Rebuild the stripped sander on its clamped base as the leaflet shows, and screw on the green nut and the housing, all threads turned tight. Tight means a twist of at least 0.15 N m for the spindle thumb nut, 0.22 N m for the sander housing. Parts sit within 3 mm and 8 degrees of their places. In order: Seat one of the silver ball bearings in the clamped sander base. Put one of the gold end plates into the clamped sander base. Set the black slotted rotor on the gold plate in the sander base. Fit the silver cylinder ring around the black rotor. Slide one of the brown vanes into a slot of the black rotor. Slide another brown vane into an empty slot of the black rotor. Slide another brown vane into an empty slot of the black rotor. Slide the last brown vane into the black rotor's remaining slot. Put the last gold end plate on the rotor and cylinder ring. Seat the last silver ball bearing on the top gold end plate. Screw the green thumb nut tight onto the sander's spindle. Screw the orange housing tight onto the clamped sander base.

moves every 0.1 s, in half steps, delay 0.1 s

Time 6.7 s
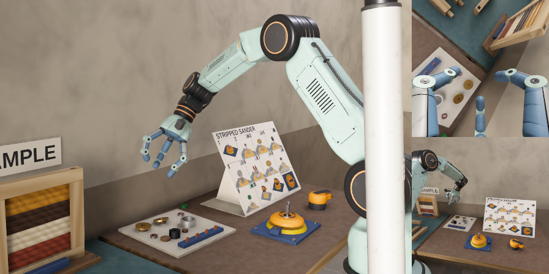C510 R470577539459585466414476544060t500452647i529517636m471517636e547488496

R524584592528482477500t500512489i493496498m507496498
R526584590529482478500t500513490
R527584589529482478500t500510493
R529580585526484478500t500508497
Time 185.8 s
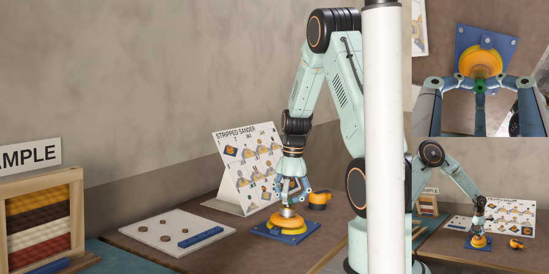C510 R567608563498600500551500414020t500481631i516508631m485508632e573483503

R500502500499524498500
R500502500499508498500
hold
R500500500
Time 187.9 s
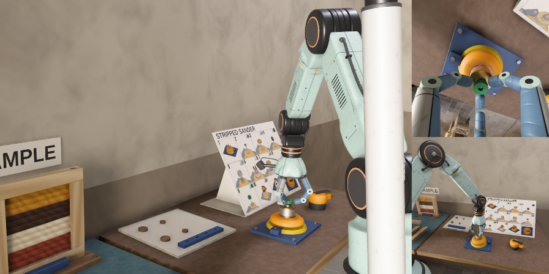C510 R567609563501600499555500583031t500476632i520512632m480512633e572483503

R500500500500390500500
R500500500500390500500
R500500500500390500500
R500500500500390500500
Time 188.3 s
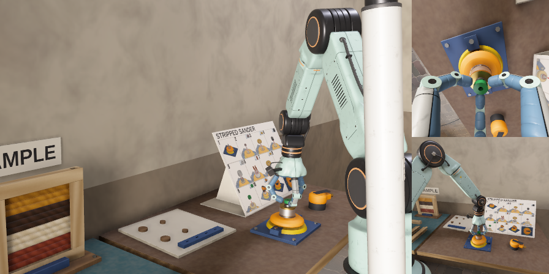C510 R567609563501600499475501597031t500476632i520512632m480512633e572483503

R500500500498390501500
R500500500498390501500
R500500500500388500500
R500500500500388500500
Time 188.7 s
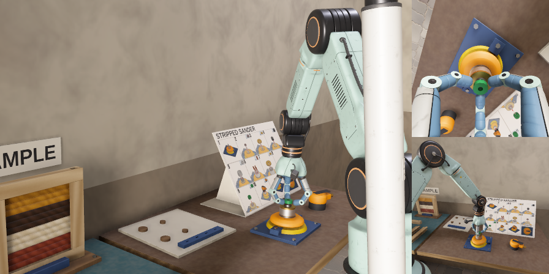C510 R567609563500600499412500547031t500476632i520512632m480512633e572483504

R500500500500390500500
R500500500500390500500
R500500500500388500500
R500500500500388500500
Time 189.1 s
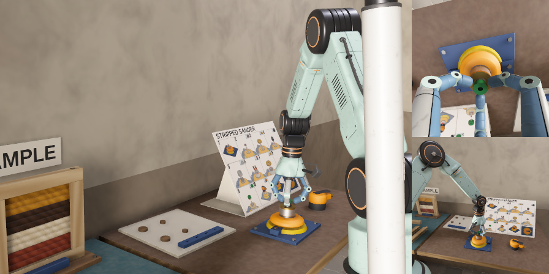C510 R567609563500600499406500466031t500476632i520512632m480512633e572483503

R500500500500390500500
R500500500500394500500
R500500500500418500500
R500500500500448500500
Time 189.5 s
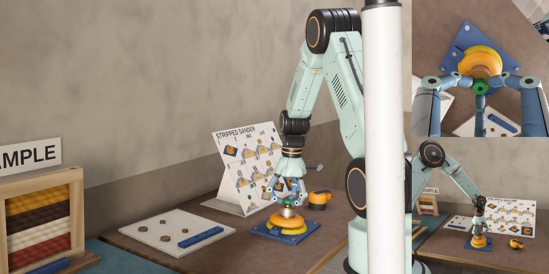C510 R567609563500600499461500408031t500476632i520512632m480512633e572483503

R500500500500476500500
hold
hold
Rt500506500i496498500m505498500
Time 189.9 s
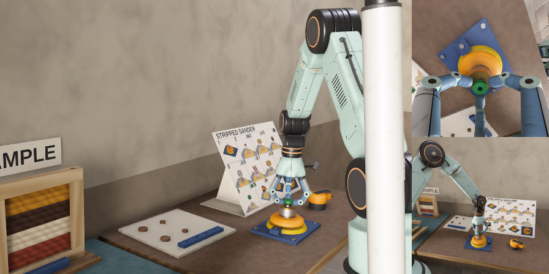C510 R567609563500600499484499401031t500476632i520512632m480512633e572483503

R500500500500502500500
R500500500500506500500i496498500m505497500
R500500500500512500500t500499500i496498500m505497500
R500500500500528500500i499500500m501499499
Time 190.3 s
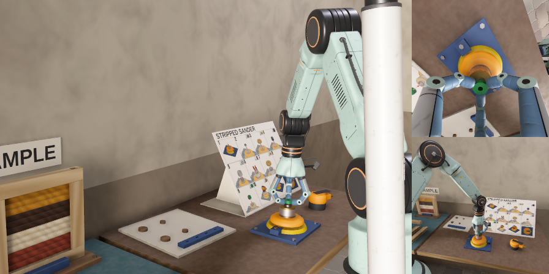C510 R567609564500600499481500402023t500481633i517510633m483510633e572483503

R500500500500548500500t500502498i496498498m504497497
R500502500500576500500t500506496i493496495m507495494
R500502500500598500500t500508496i491495493m509493493
R500500500500610500500
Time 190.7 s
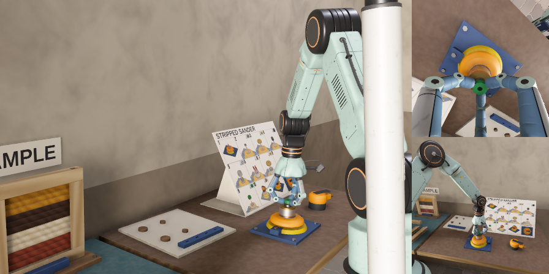C510 R567609563500600499440500420021t500481632i516509632m485510632e572483504

R501498502500612500500
R501498502500610500500i492496495
R500500500500610500500
R500500500500610500500i492495495
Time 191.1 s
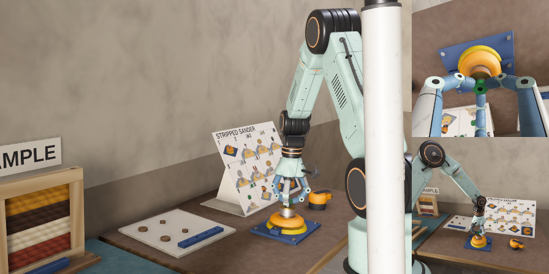C510 R567609563500600499400500491020t500482632i515509631m485510632e572483504

R500498500500610500500
R500498500500610500500
R500500500500612500500
R502500499500612500500
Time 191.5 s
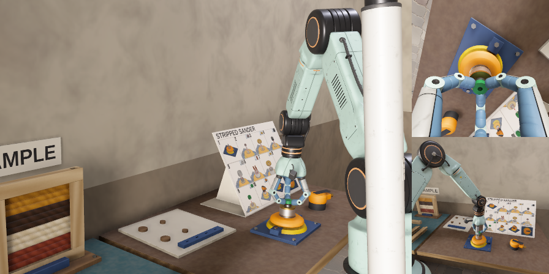C510 R567609564500600500426501568020t500482632i516509632m485510632e572483504

R502498499500612500500
R500498500500610500500
R500500500500610500500
R500500500500612500500
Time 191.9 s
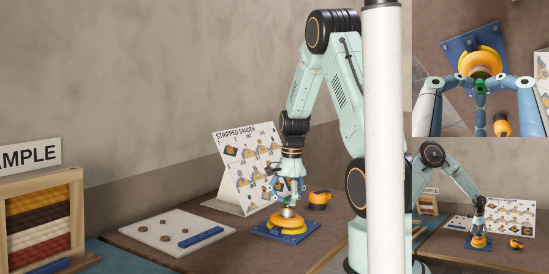C510 R567609564500600499501501600020t500482632i516509632m485510632e572483504

R500498500500612500500
R500498500502610499500
R500500500502610499500m508492494
R499500498500610500500
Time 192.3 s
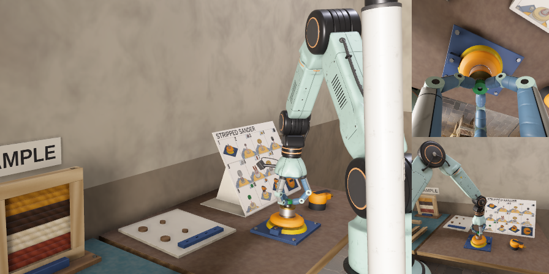C510 R567609564501600499575500566020t500482632i516509632m485510632e572484504

R500498500500610500500
R500500500500612500500
R499500498500610500500
R499498498500612500500
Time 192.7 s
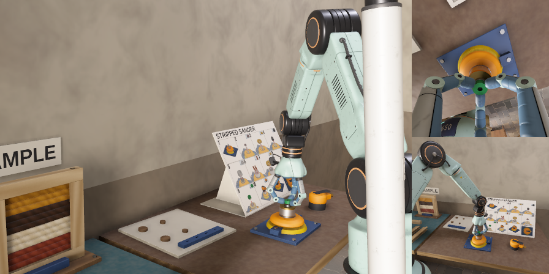C510 R567609564500600499599500489020t500482632i515509632m485509632e572484504

R500498500500610497500
R500500500500610497500
R500500500500606500500
R500498500500582500500
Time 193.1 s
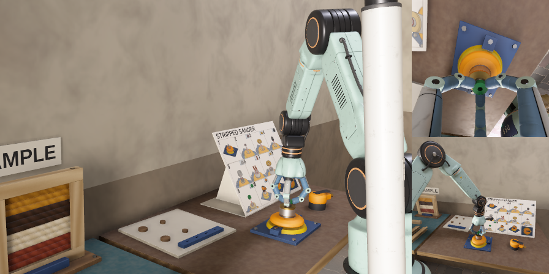C510 R567609563500600499558499419020t500482632i515509632m485509632e572484504

R498498501500550500500
R498500501500526500500
hold
hold
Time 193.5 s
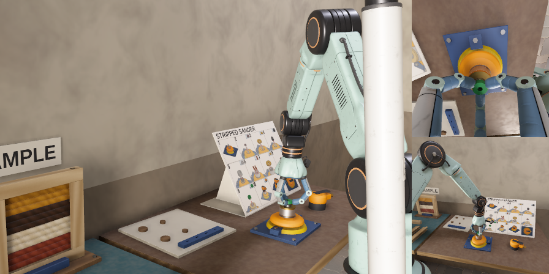C510 R567609563500600499528499404020t500482632i515509632m485509632e572484504

R500498500500496500500t500504497i494496496m506494496
R500498500500488500500t500501499i498499499m502498499
R500500500500470500500t500499500i501500500m499501500
R498500501500448500500t500497500i503501500m498502500
